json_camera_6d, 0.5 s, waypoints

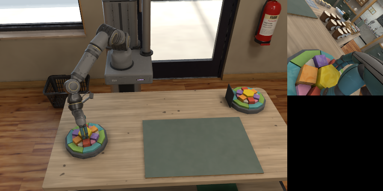R -270 167 1192, 3 76 65, 27 62 -74, 52, tips 13 8 105, 20 72 106, 6 72 106. Base. Camera 974, -1 -76 -66
{"arm": {"position": [-0.270, 0.167, 1.192], "rotation": [0.962, -0.198, 0.187, 0.271, 0.620, -0.736], "gripper": 0.052, "thumb": [0.013, 0.008, 0.105], "index": [0.020, 0.072, 0.106], "middle": [0.006, 0.072, 0.106]}, "base": [0.000, 0.000, 0.000]}

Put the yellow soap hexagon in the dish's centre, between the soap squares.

{"arm": {"position": [-0.270, 0.151, 1.177], "rotation": [0.962, -0.198, 0.187, 0.271, 0.620, -0.736], "gripper": 0.074, "thumb": [0.012, -0.006, 0.105], "index": [0.020, 0.086, 0.106], "middle": [0.006, 0.085, 0.106]}, "base": [0.000, 0.000, 0.000]}
